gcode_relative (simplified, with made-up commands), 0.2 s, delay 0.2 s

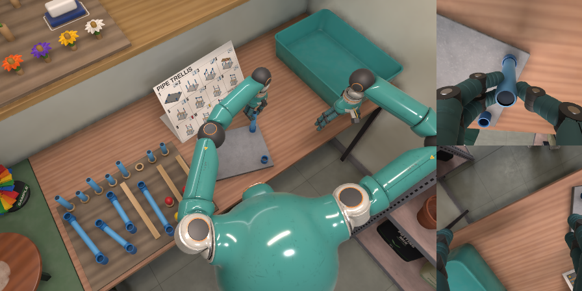R 375 -342 1098, 0 0 -100, 0 100 0, 126, tips 0 -75 146, 12 74 147, -12 74 147. L 554 -77 968, -1 3 -100, 42 -91 -3, 11, tips 0 14 144, 12 -14 146, -12 -15 146. Base. Camera -183 181 2093, 48 -6 -88, -17 -98 -3

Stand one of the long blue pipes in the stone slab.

T2 G91 G1 X-0.1 Y-0.1 Z-7.7 A0.0 B0.0 C0.0 S0.2
